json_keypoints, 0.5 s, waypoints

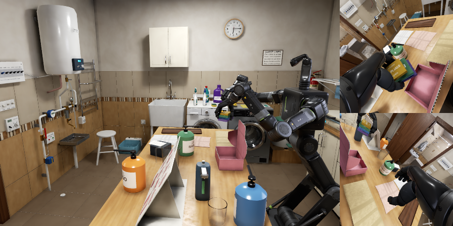R 449 -202 1212, 21 15 -97, 79 55 26, 64, tips 15 7 124, 21 87 125, 4 86 125, -12 88 121, -27 89 109. L 532 200 1184, -6 -11 -99, -82 57 -2, 52, tips 15 -12 125, 21 -79 125, 4 -79 125, -13 -79 122, -28 -76 109. Base. Camera 751 1599 1537, 9 -97 -23, -100 -9 -1
{"right": {"points": [424.1, -219.9, 1328.5, 415.8, -225.5, 1201.7, 482.6, -178.8, 1223.3], "thumb": [15.2, 7.0, 123.9], "index": [21.0, 86.6, 125.2], "middle": [3.7, 86.2, 125.2], "ring": [-12.4, 87.5, 121.5], "little": [-27.2, 89.5, 109.0]}, "left": {"points": [538.5, 213.2, 1302.8, 502.4, 220.3, 1183.1, 561.2, 179.1, 1184.5], "thumb": [15.3, -12.1, 124.7], "index": [20.9, -78.9, 125.3], "middle": [4.1, -79.0, 125.2], "ring": [-13.2, -78.8, 122.3], "little": [-27.8, -75.6, 109.2]}, "base": [0.0, 0.0, 0.000]}

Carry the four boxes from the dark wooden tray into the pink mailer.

{"right": {"points": [425.2, -219.7, 1328.2, 416.8, -225.4, 1201.4, 483.7, -178.7, 1222.9], "thumb": [15.3, 7.1, 123.9], "index": [21.0, 87.2, 124.9], "middle": [3.7, 85.8, 125.1], "ring": [-12.3, 87.1, 121.2], "little": [-27.8, 89.5, 108.9]}, "left": {"points": [539.6, 213.4, 1302.5, 509.5, 216.1, 1183.0, 556.0, 183.6, 1184.0], "thumb": [15.6, -37.1, 120.8], "index": [20.2, -65.7, 123.6], "middle": [4.4, -71.9, 123.8], "ring": [-12.5, -75.0, 121.2], "little": [-27.9, -76.3, 109.3]}, "base": [2.0, 34.6, 0.000]}
